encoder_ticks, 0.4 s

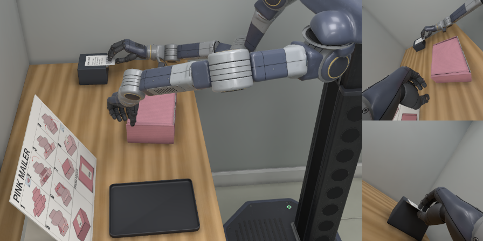R joints 47 29 -21 43 137 -39 -131, 648 -452 76, 85 -2 -52, 52 -1 85, 3, tips 15 41 124, 21 58 125, 4 59 126, -13 56 121, -27 54 109. L joints 22 98 -123 63 -28 40 122, 585 53 162, -4 -5 -100, -37 93 -3, 17, tips 15 -31 125, 21 -63 125, 4 -63 125, -13 -63 122, -27 -65 109. Torso joints 623. Base. Camera 558 1268 1080, -8 -79 -61, -99 10 1
2582,2379,1811,2532,3610,1601,561,3,15,41,124,21,58,125,4,59,126,-13,56,121,-27,54,109,2302,3167,651,2770,1728,2499,3433,17,15,-31,125,21,-63,125,4,-63,125,-13,-63,122,-27,-65,109,623,0,0,2048

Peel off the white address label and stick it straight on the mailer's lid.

2604,2368,1791,2586,3575,1627,610,0,16,45,123,21,54,124,4,55,125,-13,55,121,-27,54,109,2303,3168,651,2772,1728,2498,3434,17,15,-31,125,21,-63,125,4,-63,125,-13,-63,122,-27,-65,109,623,0,0,2048
